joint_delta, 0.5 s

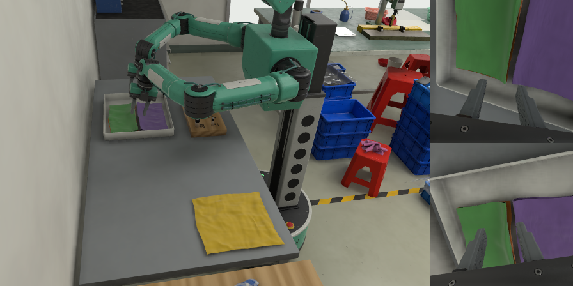R joints 89 44 -92 101 -105 80 -31, 647 -217 99, 26 -1 -97, -97 1 -26, 42. L joints 90 15 -93 88 -104 82 164, 650 -12 98, 26 -1 -97, -97 0 -26, 42. Torso joints 567. Base. Camera 730 1433 938, -24 -79 -57, -97 25 6

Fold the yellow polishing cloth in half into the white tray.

R518479515449580557457510 L509488527448578543446510 B500500500
